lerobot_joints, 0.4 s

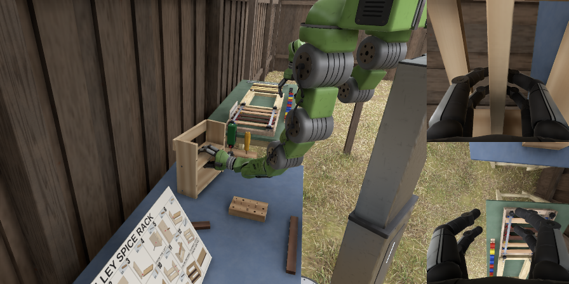R joints 27 27 48 41 121 147 57, 576 -447 343, 6 -1 -100, 80 59 4, 60, tips 19 -38 146, 18 38 147, -18 38 146, -18 -38 147. L joints -24 3 18 37 -103 -61 149, 631 144 147, 94 34 0, 0 0 -100, 8, tips 18 11 145, 18 -12 145, -18 -12 145, -18 12 145. Torso joints 847. Base. Camera -287 912 790, 66 -61 -43, -67 -74 3
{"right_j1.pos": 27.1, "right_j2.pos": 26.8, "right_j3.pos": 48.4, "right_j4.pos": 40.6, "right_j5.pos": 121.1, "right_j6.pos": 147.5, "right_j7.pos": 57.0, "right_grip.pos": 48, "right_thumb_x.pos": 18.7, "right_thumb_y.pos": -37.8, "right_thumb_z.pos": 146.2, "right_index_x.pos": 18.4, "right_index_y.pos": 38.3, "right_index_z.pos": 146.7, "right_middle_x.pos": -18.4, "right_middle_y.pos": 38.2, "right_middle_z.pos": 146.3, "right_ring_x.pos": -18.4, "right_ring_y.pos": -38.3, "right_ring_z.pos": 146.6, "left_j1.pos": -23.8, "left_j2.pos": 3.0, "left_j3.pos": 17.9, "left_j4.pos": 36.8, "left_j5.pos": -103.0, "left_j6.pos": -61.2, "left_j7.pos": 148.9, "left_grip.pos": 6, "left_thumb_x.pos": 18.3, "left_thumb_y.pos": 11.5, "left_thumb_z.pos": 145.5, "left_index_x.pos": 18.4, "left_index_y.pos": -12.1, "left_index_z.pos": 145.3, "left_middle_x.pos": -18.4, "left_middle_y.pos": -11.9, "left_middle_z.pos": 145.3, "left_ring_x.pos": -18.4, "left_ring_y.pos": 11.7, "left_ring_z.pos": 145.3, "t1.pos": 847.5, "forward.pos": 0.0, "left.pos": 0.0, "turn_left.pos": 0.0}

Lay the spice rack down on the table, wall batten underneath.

{"right_j1.pos": 27.2, "right_j2.pos": 26.4, "right_j3.pos": 48.8, "right_j4.pos": 40.7, "right_j5.pos": 121.0, "right_j6.pos": 147.7, "right_j7.pos": 56.8, "right_grip.pos": 48, "right_thumb_x.pos": 18.6, "right_thumb_y.pos": -37.8, "right_thumb_z.pos": 146.3, "right_index_x.pos": 18.4, "right_index_y.pos": 38.2, "right_index_z.pos": 146.8, "right_middle_x.pos": -18.4, "right_middle_y.pos": 37.9, "right_middle_z.pos": 146.3, "right_ring_x.pos": -18.4, "right_ring_y.pos": -38.5, "right_ring_z.pos": 146.7, "left_j1.pos": -26.0, "left_j2.pos": -2.5, "left_j3.pos": 25.6, "left_j4.pos": 42.0, "left_j5.pos": -90.8, "left_j6.pos": -62.9, "left_j7.pos": 139.3, "left_grip.pos": 0, "left_thumb_x.pos": 18.3, "left_thumb_y.pos": -26.1, "left_thumb_z.pos": 118.7, "left_index_x.pos": 18.4, "left_index_y.pos": 37.7, "left_index_z.pos": 103.5, "left_middle_x.pos": -18.4, "left_middle_y.pos": 37.8, "left_middle_z.pos": 103.5, "left_ring_x.pos": -18.4, "left_ring_y.pos": -36.4, "left_ring_z.pos": 103.9, "t1.pos": 847.7, "forward.pos": 0.0, "left.pos": -0.2, "turn_left.pos": 0.0}
